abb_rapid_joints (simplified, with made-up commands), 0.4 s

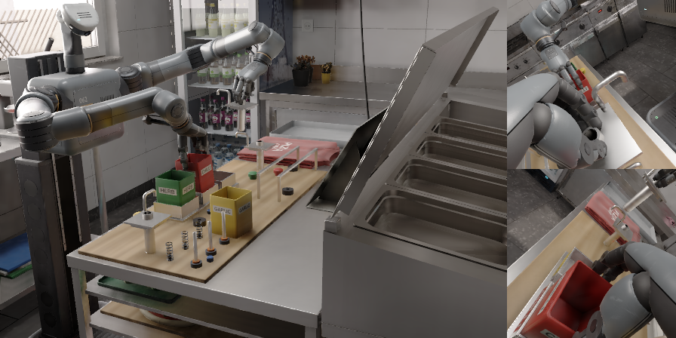R joints 67 64 -56 118 104 -58 -26, 504 -27 143, 6 6 -100, 1 100 6, 79, tips 16 -1 124, 28 95 125, 6 95 125, -13 42 57. L joints 82 80 -58 82 142 -103 -59, 513 289 275, -21 -1 -98, 13 99 -4, 15, tips 17 -31 123, 25 -61 124, 6 -65 123, -14 -42 56. Torso joints 632. Base. Camera 1389 -1451 649, -41 86 -31, 90 43 -2
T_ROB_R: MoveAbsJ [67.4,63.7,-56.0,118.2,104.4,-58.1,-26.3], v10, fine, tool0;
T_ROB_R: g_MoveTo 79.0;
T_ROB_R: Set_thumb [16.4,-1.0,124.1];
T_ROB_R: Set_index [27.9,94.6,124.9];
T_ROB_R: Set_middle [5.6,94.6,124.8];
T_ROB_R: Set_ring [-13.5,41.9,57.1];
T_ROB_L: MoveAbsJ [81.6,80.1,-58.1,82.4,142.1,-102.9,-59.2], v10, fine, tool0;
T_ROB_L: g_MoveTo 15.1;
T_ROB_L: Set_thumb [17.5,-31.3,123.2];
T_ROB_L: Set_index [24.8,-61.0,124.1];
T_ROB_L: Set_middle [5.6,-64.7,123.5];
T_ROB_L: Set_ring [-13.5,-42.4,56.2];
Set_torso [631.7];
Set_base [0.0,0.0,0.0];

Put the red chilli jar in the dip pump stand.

T_ROB_R: MoveAbsJ [68.1,61.5,-57.3,115.9,104.2,-59.6,-25.9], v30, fine, tool0;
T_ROB_R: g_MoveTo 64.3;
T_ROB_R: Set_thumb [17.6,17.6,125.1];
T_ROB_R: Set_index [27.0,84.4,125.9];
T_ROB_R: Set_middle [5.6,85.3,124.7];
T_ROB_R: Set_ring [-13.3,41.6,57.3];
T_ROB_L: MoveAbsJ [81.7,80.2,-58.0,82.5,142.2,-102.9,-59.2], v10, fine, tool0;
T_ROB_L: g_MoveTo 0.3;
T_ROB_L: Set_thumb [20.2,-59.4,112.2];
T_ROB_L: Set_index [23.9,-48.5,119.5];
T_ROB_L: Set_middle [5.6,-47.3,115.0];
T_ROB_L: Set_ring [-13.4,-42.5,56.1];
